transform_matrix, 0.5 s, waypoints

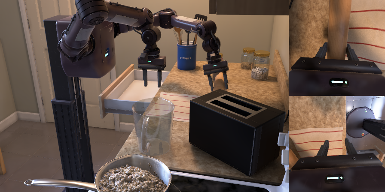R 383 -137 1070, 0 0 -100, -100 3 0, 49. L 659 52 995, 25 -32 -91, -97 0 -26, 55. Base. Camera 695 -1361 1559, -25 88 -40, 96 26 -4
right matrix: -0.032 -0.999 -0.002 0.383 -0.999 0.032 -0.001 -0.137 0.001 0.002 -1.000 1.070; gripper: 0.049
left matrix: -0.081 -0.965 0.249 0.659 -0.946 -0.004 -0.324 0.052 0.314 -0.261 -0.913 0.995; gripper: 0.055
base: 0.000 0.000 0.000

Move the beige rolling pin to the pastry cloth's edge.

right matrix: -0.040 -0.999 -0.005 0.375 -0.999 0.040 -0.001 -0.132 0.001 0.005 -1.000 1.035; gripper: 0.037
left matrix: -0.110 -0.967 0.231 0.547 -0.942 0.027 -0.335 0.007 0.318 -0.255 -0.913 0.995; gripper: 0.045
